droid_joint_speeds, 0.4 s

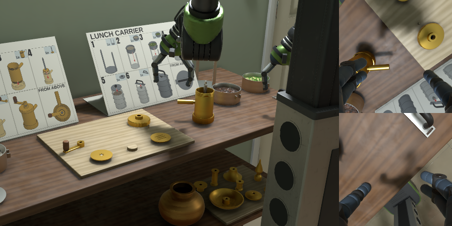R joints 27 2 88 40 -86 96, 474 -341 105, -1 0 -100, -56 -83 0, 79, tips 0 -49 146, 12 48 147, -12 48 146. L joints -28 16 79 -39 -88 -100, 552 50 156, 0 0 -100, 59 80 -1, 91, tips 0 55 146, 12 -54 147, -12 -54 147. Torso joints 816. Base. Camera -805 758 700, 81 -42 -40, -45 -89 4

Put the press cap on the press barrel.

[0.00, 0.00, 0.00, 0.00, 0.00, 0.00, 0.37, 0.000, 0.000, 0.000, 0.000, 0.000, 0.000, 0.000, 0.000, 0.000, 0.36, -0.03, -0.30, -0.02, 0.31, 0.16, 0.27, 0.000, 0.000, 0.000, 0.000, 0.000, 0.000, 0.000, 0.000, 0.000, 0.000, 0.000, 0.000, 0.000]
